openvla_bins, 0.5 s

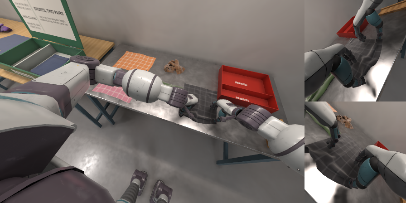R 399 80 689, 1 51 86, 8 -86 51, 61, tips 21 17 153, 30 99 154, 6 99 154. L 222 51 707, 2 53 85, -79 53 -31, 65, tips 21 -15 153, 30 -101 155, 6 -101 155. Base. Head 24 57. Camera 670, 0 -54 -84

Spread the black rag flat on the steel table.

127 140 144 128 128 128 134 128 127 128 128 128 128 128 129 128 127 140 143 128 128 128 140 128 128 128 128 128 128 128 128 128 128 128 128 128 128
